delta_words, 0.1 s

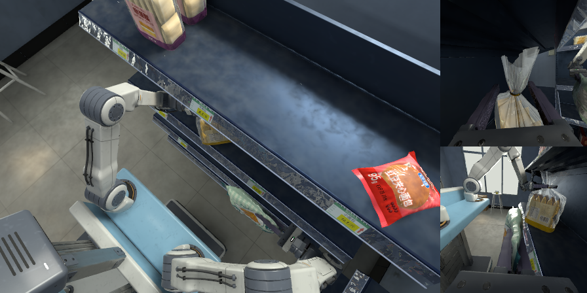R 80 806 57, -73 22 65, 67 1 75, 5. L -40 720 429, 97 -9 -23, -23 0 -97, 64. Camera 1884, -7 93 36, 100 7 0

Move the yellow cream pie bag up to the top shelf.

R right 0 tipaway 0 close 2 L right 5 near 1 tipaway 0
